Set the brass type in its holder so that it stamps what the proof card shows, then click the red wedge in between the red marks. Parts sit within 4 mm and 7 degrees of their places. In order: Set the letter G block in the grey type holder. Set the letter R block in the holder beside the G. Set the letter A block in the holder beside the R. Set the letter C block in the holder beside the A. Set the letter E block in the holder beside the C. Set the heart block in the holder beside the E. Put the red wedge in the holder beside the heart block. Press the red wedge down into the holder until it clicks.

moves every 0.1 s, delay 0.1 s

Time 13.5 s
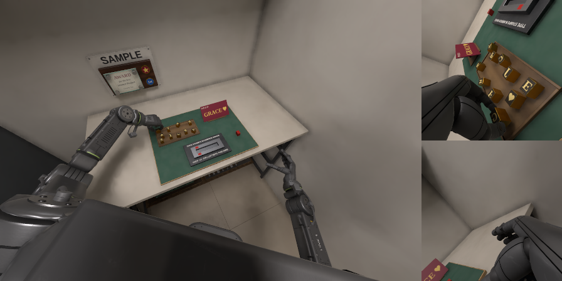C554 R570638326438510578578494563081t513490603i518589604m503590605r489590602l476588586e569623205 L428643371489597523409500458008t513476604i514446605m505463557r492466552l483467547e398598281

L535482490500481500500i501511497m500500497r500500498l500500498
L548491487499474500500
L559496484500468500500e527528497
L567498482500463500500m500499498r500499498l500499499e544539500
L570498482501461500500
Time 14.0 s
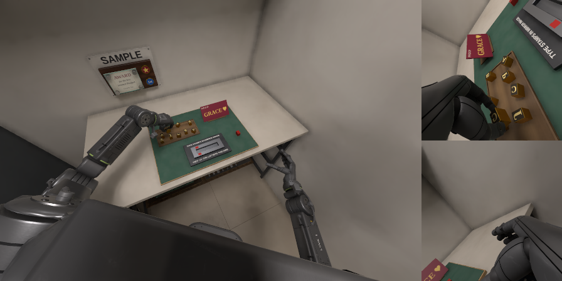C554 R570638326438510578578494563081t513490603i518589604m503590605r489590602l476588586e569623205 L446638366481597517429499430008t513476604i513446605m505463554r492467549l482467545e400601279

L558497485501466500500
L543496489501474500500
L534495492501482500500e516497519
L531495494501486499500i501510497r499499499l500499499e484463542
L528498493501487500500e468431563
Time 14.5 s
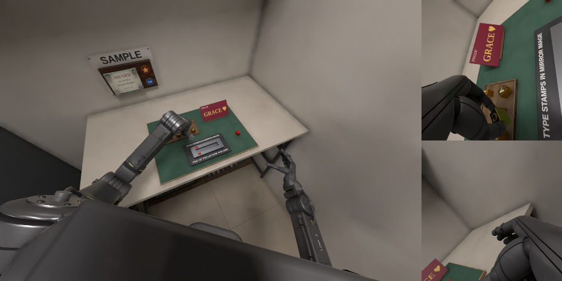C554 R570638326438510578578494563081t513490603i518589604m503590605r489590602l476588586e569623205 L468636361476597509464500407009t513476604i513446605m505462553r492466548l482466544e419613282

L521502492500486500500e475413571
L517504491498484500500e495407569
L516503492498483500500e516411562
L517501493498483500500e533420552
L519499494499483500500e544433541
